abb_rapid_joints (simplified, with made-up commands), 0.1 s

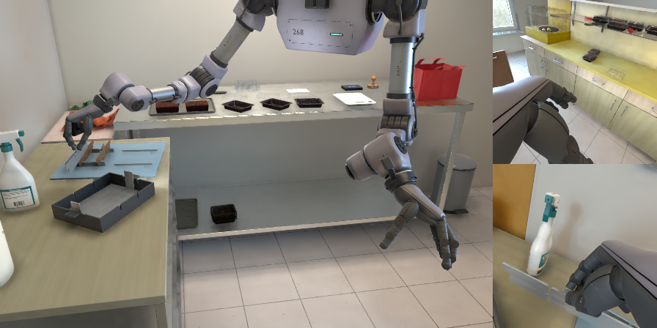R joints 10 34 85 5 -53 59, 561 -560 135, 33 5 -94, 64 -74 18, 0, tips 15 41 124, 21 54 125, 5 53 125, -12 43 56, -28 40 51. L joints 2 7 95 -35 -69 118, 513 422 104, 64 2 -77, 12 -99 7, 96, tips 15 12 123, 26 -105 124, 5 -106 125, -16 -106 122, -40 -102 103. Torso joints 665. Base. Camera 1242 495 595, -76 -49 -42, -54 84 0
T_ROB_R: MoveAbsJ [9.5,33.8,84.7,5.4,-52.5,58.8], v10, fine, tool0;
T_ROB_R: g_MoveTo 0.0;
T_ROB_R: Set_thumb [14.8,41.5,123.6];
T_ROB_R: Set_index [21.1,54.2,124.8];
T_ROB_R: Set_middle [5.0,53.4,124.7];
T_ROB_R: Set_ring [-11.8,43.5,55.6];
T_ROB_R: Set_little [-27.8,40.2,51.2];
T_ROB_L: MoveAbsJ [2.2,6.9,94.8,-34.5,-69.4,117.8], v10, fine, tool0;
T_ROB_L: g_MoveTo 96.0;
T_ROB_L: Set_thumb [15.0,12.0,123.1];
T_ROB_L: Set_index [25.9,-105.4,124.4];
T_ROB_L: Set_middle [5.0,-106.2,125.3];
T_ROB_L: Set_ring [-16.1,-106.4,121.7];
T_ROB_L: Set_little [-39.7,-102.0,103.2];
Set_torso [665.1];
Set_base [0.0,0.0,0.0];

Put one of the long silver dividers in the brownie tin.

T_ROB_R: MoveAbsJ [10.8,30.5,84.8,0.2,-55.3,61.6], v300, fine, tool0;
T_ROB_R: g_MoveTo 0.1;
T_ROB_R: Set_thumb [17.6,60.5,115.7];
T_ROB_R: Set_index [20.0,44.6,120.8];
T_ROB_R: Set_middle [5.0,43.9,119.7];
T_ROB_R: Set_ring [-11.6,43.6,55.6];
T_ROB_R: Set_little [-27.4,39.5,50.8];
T_ROB_L: MoveAbsJ [2.3,6.9,94.8,-34.5,-69.4,117.8], v10, fine, tool0;
